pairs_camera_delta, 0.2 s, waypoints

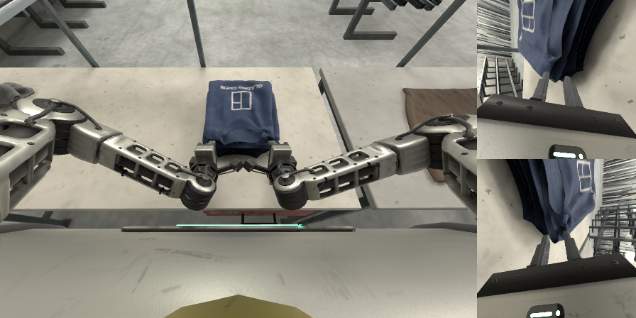R 108 -33 519, -1 -49 87, 0 -87 -49, 28. L -86 -32 520, 0 -49 87, 1 87 49, 28. Base. Head 0 62. Camera 1336, 0 -47 -88

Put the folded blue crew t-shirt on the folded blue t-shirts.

R: position x=+0 y=+11 z=-6 rotation rx=-0.5 ry=+0.0 rz=+0.0 | L: position x=+0 y=+10 z=-7 rotation rx=-0.5 ry=+0.0 rz=+0.0 | base forward=+0 left=+0 turn_left=+0.0
